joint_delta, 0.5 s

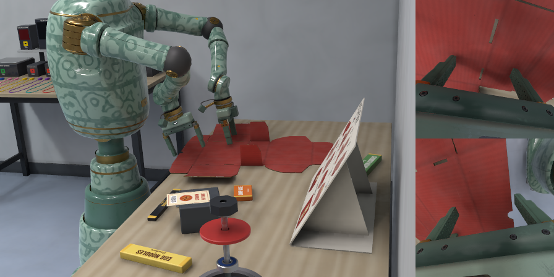R joints 82 4 -130 114 65 -84 64, 306 -25 32, 31 1 -95, -95 0 -31, 104. L joints 84 26 -124 98 76 -63 107, 435 139 23, 17 1 -98, -2 100 0, 100. Torso joints 376. Base. Camera 831 -1851 686, -23 92 -31, 97 22 -7

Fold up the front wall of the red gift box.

R490530537486510495446500 L473494503469482515487500 T499 B500500500
